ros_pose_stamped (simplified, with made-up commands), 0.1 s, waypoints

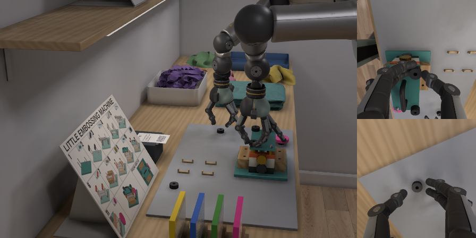R 561 -279 52, 0 0 -100, -96 28 0, 39, tips 0 -29 145, 23 28 146, 0 28 147, -23 100 131. L 414 71 134, 1 0 -100, 100 -5 1, 23, tips 0 19 144, 23 -9 143, 0 -22 147, -23 -94 137. Base. Camera 337 1568 765, 19 -92 -35, -98 -21 -1
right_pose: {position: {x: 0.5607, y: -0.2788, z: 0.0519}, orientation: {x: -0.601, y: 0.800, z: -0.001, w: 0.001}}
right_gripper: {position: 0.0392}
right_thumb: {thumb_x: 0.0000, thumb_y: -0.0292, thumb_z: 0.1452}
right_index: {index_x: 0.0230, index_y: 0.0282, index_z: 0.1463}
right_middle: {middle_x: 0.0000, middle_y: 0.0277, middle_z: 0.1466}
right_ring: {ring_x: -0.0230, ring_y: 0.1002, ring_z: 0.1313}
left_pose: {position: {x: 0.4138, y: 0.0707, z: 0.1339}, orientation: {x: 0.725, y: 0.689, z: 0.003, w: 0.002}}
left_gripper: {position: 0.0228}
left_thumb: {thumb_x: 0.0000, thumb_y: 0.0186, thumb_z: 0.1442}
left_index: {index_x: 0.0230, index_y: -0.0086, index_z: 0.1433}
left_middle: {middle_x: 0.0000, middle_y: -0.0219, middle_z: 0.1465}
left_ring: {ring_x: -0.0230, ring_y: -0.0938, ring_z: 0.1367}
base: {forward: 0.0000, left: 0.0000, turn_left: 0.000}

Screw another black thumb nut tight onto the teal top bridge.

right_pose: {position: {x: 0.5600, y: -0.2787, z: 0.0520}, orientation: {x: -0.602, y: 0.799, z: 0.000, w: 0.002}}
right_gripper: {position: 0.0391}
right_thumb: {thumb_x: 0.0000, thumb_y: -0.0288, thumb_z: 0.1451}
right_index: {index_x: 0.0230, index_y: 0.0283, index_z: 0.1462}
right_middle: {middle_x: 0.0000, middle_y: 0.0271, middle_z: 0.1465}
right_ring: {ring_x: -0.0230, ring_y: 0.1028, ring_z: 0.1288}
left_pose: {position: {x: 0.4139, y: 0.0707, z: 0.1343}, orientation: {x: 0.816, y: 0.578, z: 0.002, w: 0.003}}
left_gripper: {position: 0.0081}
left_thumb: {thumb_x: 0.0000, thumb_y: 0.0089, thumb_z: 0.1406}
left_index: {index_x: 0.0230, index_y: -0.0078, index_z: 0.1434}
left_middle: {middle_x: 0.0000, middle_y: -0.0129, middle_z: 0.1438}
left_ring: {ring_x: -0.0230, ring_y: -0.0888, ring_z: 0.1399}
base: {forward: 0.0005, left: 0.0008, turn_left: 0.001}
